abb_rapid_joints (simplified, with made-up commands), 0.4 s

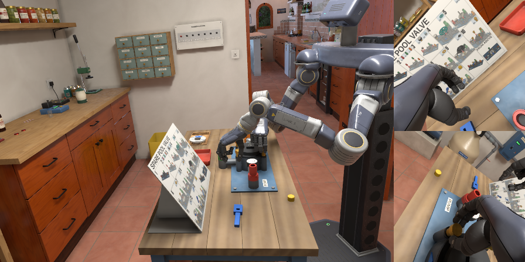R joints 30 32 -54 113 44 -92 -14, 409 -31 109, 0 0 -100, 50 87 0, 23, tips 15 25 124, 24 64 125, 6 62 126, -10 40 66, -21 39 59. L joints 31 68 -62 80 56 -75 9, 606 111 166, -1 0 -100, -87 49 1, 35, tips 15 -22 125, 24 -72 125, 6 -71 125, -10 -41 66, -21 -39 60. Torso joints 567. Base. Camera 923 1073 659, -18 -92 -34, -97 23 -10
T_ROB_R: MoveAbsJ [29.6,31.9,-54.4,113.1,43.9,-92.0,-14.4], v10, fine, tool0;
T_ROB_R: g_MoveTo 22.5;
T_ROB_R: Set_thumb [14.5,25.4,124.4];
T_ROB_R: Set_index [23.6,63.7,125.1];
T_ROB_R: Set_middle [6.0,62.1,125.9];
T_ROB_R: Set_ring [-9.7,39.9,66.3];
T_ROB_R: Set_little [-21.0,39.4,59.4];
T_ROB_L: MoveAbsJ [30.5,67.7,-61.9,80.0,55.7,-74.9,8.6], v10, fine, tool0;
T_ROB_L: g_MoveTo 34.9;
T_ROB_L: Set_thumb [15.0,-21.7,124.7];
T_ROB_L: Set_index [23.7,-71.9,125.5];
T_ROB_L: Set_middle [6.0,-71.4,125.4];
T_ROB_L: Set_ring [-9.8,-40.7,65.9];
T_ROB_L: Set_little [-21.1,-39.3,59.6];
Set_torso [567.0];
Set_base [0.0,0.0,0.0];

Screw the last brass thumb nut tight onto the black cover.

T_ROB_R: MoveAbsJ [24.9,26.8,-56.2,119.5,21.3,-94.7,10.7], v80, fine, tool0;
T_ROB_R: g_MoveTo 4.9;
T_ROB_R: Set_thumb [16.5,41.9,120.3];
T_ROB_R: Set_index [22.9,56.0,123.4];
T_ROB_R: Set_middle [6.1,53.9,122.1];
T_ROB_R: Set_ring [-9.7,39.9,63.3];
T_ROB_R: Set_little [-21.0,39.4,57.4];
T_ROB_L: Set_thumb [14.8,-21.8,124.7];
T_ROB_L: Set_index [23.4,-72.2,124.9];
T_ROB_L: Set_middle [6.0,-71.5,125.4];
T_ROB_L: Set_ring [-9.8,-40.7,66.1];
T_ROB_L: Set_little [-21.6,-39.3,59.7];
Set_base [-0.1,0.1,0.0];
